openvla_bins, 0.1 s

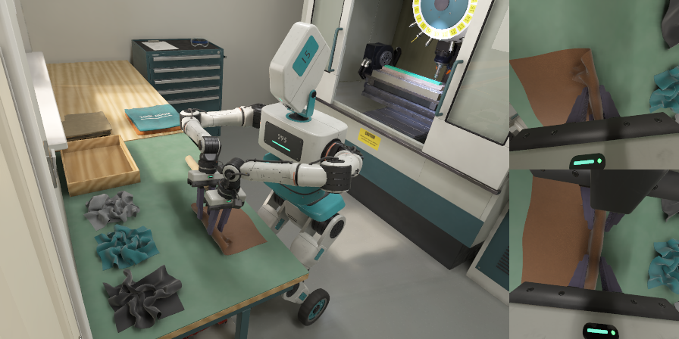R -181 165 1252, -10 96 25, -84 6 -55, 27. L -137 207 1190, -29 80 53, -83 6 -55, 27. Base. Camera 837, 8 -85 -51

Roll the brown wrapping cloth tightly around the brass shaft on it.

129 127 129 123 123 135 34 130 127 129 123 123 136 34 128 128 128
